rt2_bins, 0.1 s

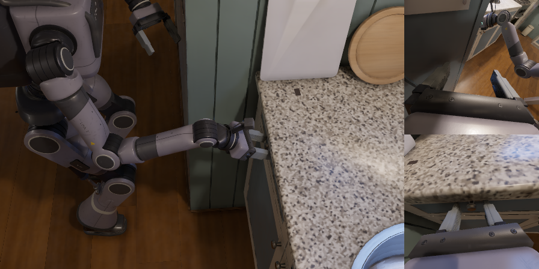R 596 -351 847, 84 11 -54, 13 -99 0, 51. L 324 -18 947, 46 -73 -51, -79 -60 14, 94. Camera 348 -1100 1935, 5 59 -80, 100 -8 1

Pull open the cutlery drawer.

0 128 128 128 128 128 128 255 128 128 128 128 128 128 0
